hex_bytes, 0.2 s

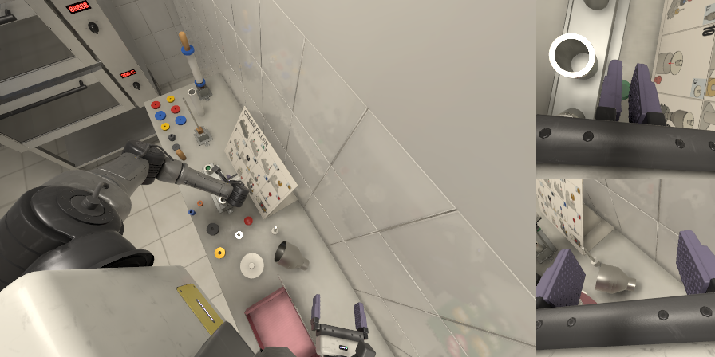R 174 616 -101, 16 35 92, 98 0 -17, 94. L -180 884 337, -38 70 60, 85 0 53, 11. Base. Head 45 69. Camera 1010, 0 93 36, 100 0 0

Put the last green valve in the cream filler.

80080080080080080000081479173C6B97FC93DFFF800800800800800
